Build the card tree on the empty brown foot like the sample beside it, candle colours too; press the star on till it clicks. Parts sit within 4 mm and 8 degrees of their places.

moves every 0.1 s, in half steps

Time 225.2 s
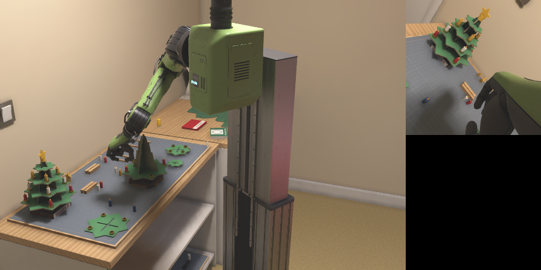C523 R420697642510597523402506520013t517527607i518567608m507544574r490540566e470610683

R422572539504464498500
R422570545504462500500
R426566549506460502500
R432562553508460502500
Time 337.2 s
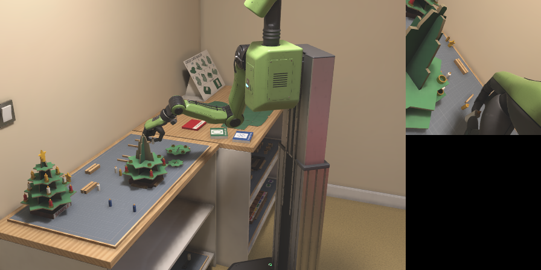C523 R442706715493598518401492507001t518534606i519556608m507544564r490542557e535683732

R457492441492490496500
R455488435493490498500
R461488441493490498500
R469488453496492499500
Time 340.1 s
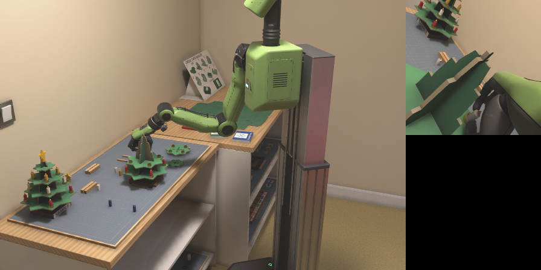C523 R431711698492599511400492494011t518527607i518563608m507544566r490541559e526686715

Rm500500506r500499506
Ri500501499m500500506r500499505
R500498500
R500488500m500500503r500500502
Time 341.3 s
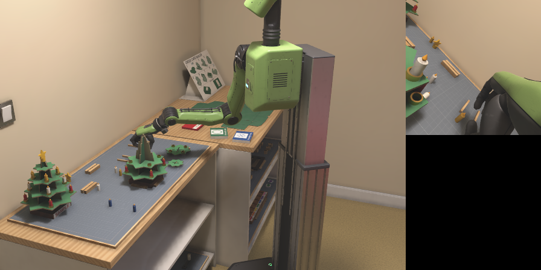C523 R428719727477597512404475514012t518528606i518566607m507544574r490540566e533681736

R505526614494508521500
R510518617494506519500
R514508618491502518500
R518496616489498518500
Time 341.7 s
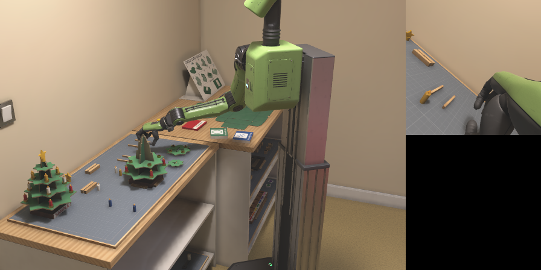C523 R430723751465593508409464518012t518528606i518566607m507544574r490540566e540671754

R520488616484494516500
R525476612481490513500
R528462607478484510500
R530450593475480502500
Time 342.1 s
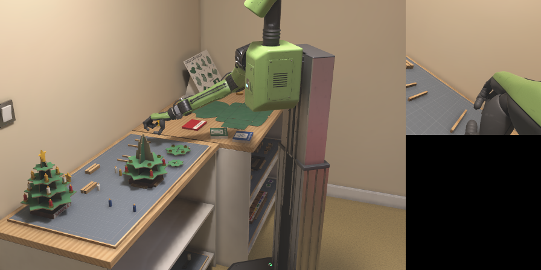C523 R436717773457590491410459515012t518528606i518566607m507544574r490540566e543652771

R530444576473478496500
R527448554477482493500
R520456535480484492500
R513470519487490494500
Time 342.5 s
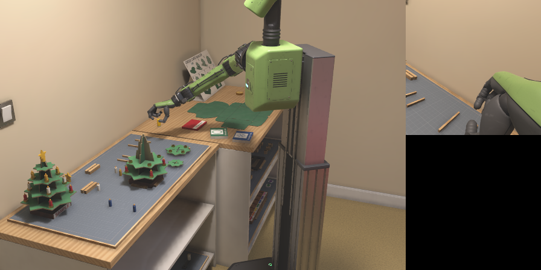C523 R441707783464589472407465510012t518528606i518566607m507544574r490540566e539634780

R507480508492494494500
R503490503
hold
hold
hold
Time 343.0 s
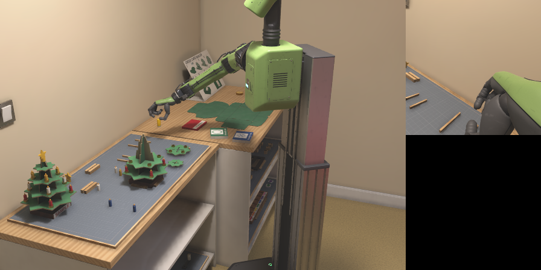C523 R442705784466589470406467509012t518528606i518566607m507544574r490540566e538631781

B500500503
B500500513
B500500528
R499500496 B500500544
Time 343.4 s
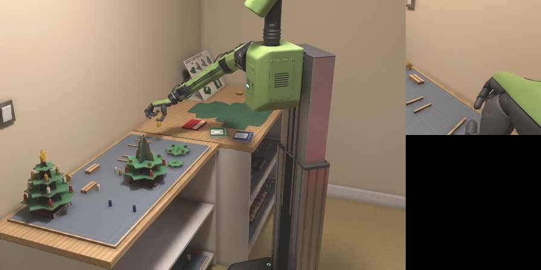C523 R436705777467589468406467505012t518528606i518566607m507544574r490540566e534631779

R496500495 B500500556
B500500566
R499498496 B500500572
B500500577
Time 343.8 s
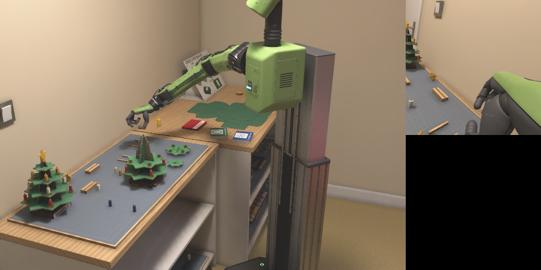C523 R416705747474589462407467486012t518528606i518566607m507544574r490540566e514631770

B500500577
B500500575
B500500570
B500500562
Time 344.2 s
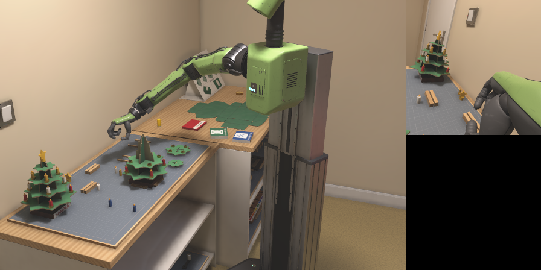C523 R402705712483589458411467467012t518528606i518566607m507544574r490540566e492631754

B500500551
R502500502 B500500537
B500500522
R501500504
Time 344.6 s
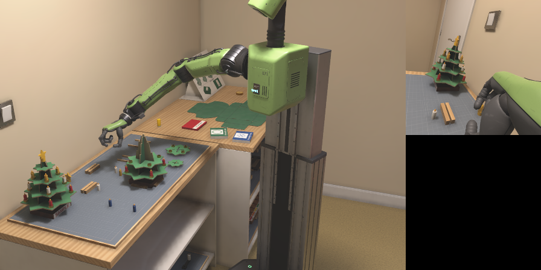C523 R398705695487589456415467459012t518528606i518566607m507544574r490540566e482631743

R501500504
hold
hold
hold
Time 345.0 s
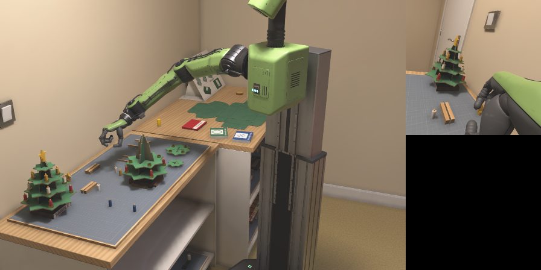C523 R398705696487589456415467459012t518528606i518566607m507544574r490540566e482631743

R504506509501502496500
R512514521502504492500
R525528543504508482500
R541542554506510475500
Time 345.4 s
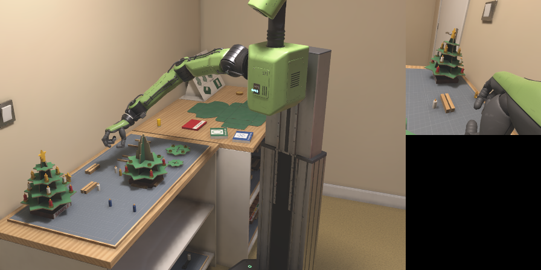C523 R402709702493591458411475462012t518528606i518566607m507544574r490540566e483630744

R560550552505510468500
R576552537504508466500
R577544513501504469500
R567532494497500477500
